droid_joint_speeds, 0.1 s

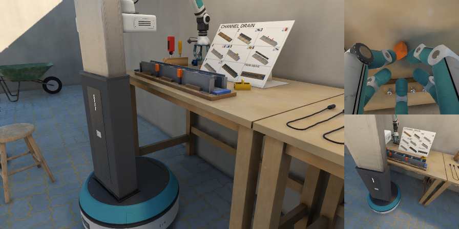R joints 3 50 95 0 36 -18, 621 -32 930, 0 0 -100, 97 25 0, 33, tips 0 -25 146, 23 -7 147, 15 20 147, -14 20 147, -22 -7 146. Torso joints 823. Base. Camera -621 -1051 1100, 64 69 -34, 73 -69 -1

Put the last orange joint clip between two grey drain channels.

[0.00, 0.17, -0.06, 0.00, -0.11, 0.00, 0.79, 0.000, 0.000, 0.000, 0.000, 0.000, 0.000, 0.000, 0.000, 0.000, 0.000, 0.000, 0.000, 0.000, 0.000, 0.000, 0.000, 0.000, 0.000, 0.00]
